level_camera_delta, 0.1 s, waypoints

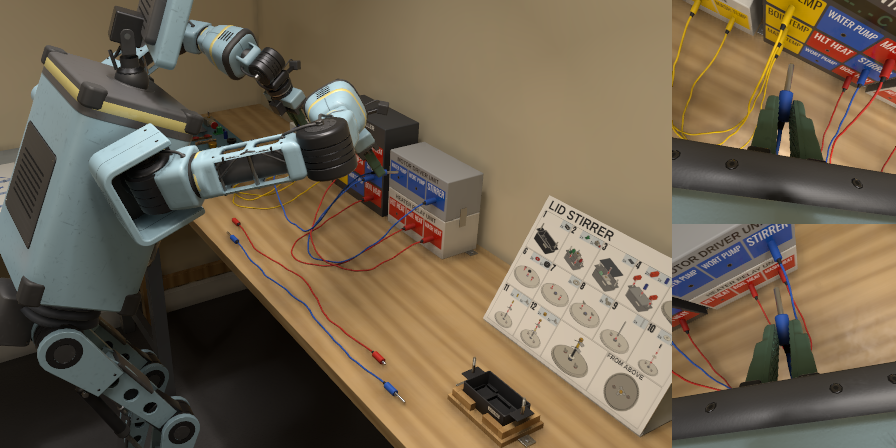R 99 719 1638, 49 85 16, 31 0 -95, 12. L -90 727 1956, 38 85 36, 69 -1 -72, 13. Base. Camera 970, 0 47 88, 100 0 0

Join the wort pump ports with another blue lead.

R518533559505478492488 L548550480506520492488 B500500500
